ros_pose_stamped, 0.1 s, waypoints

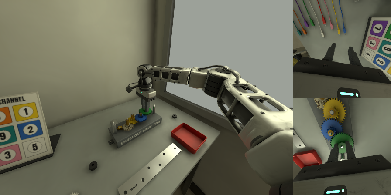R 536 -235 101, 0 0 -100, 98 20 0, 23. L 382 366 183, 0 1 -100, 98 -21 0, 40. Base. Camera 122 -40 413, 79 -39 -47, -44 -90 0
right_pose: {position: {x: 0.5363, y: -0.2346, z: 0.1013}, orientation: {x: 0.632, y: 0.775, z: -0.001, w: 0.000}}
right_gripper: {position: 0.0229}
left_pose: {position: {x: 0.3822, y: 0.3662, z: 0.1825}, orientation: {x: -0.777, y: -0.630, z: -0.002, w: 0.004}}
left_gripper: {position: 0.0403}
base: {forward: 0.0000, left: 0.0000, turn_left: 0.000}

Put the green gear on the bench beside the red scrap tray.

right_pose: {position: {x: 0.5298, y: -0.2349, z: 0.1419}, orientation: {x: 0.632, y: 0.775, z: -0.001, w: 0.001}}
right_gripper: {position: 0.0133}
left_pose: {position: {x: 0.3829, y: 0.3661, z: 0.1818}, orientation: {x: -0.777, y: -0.630, z: -0.001, w: 0.006}}
base: {forward: -0.0003, left: 0.0000, turn_left: 0.000}
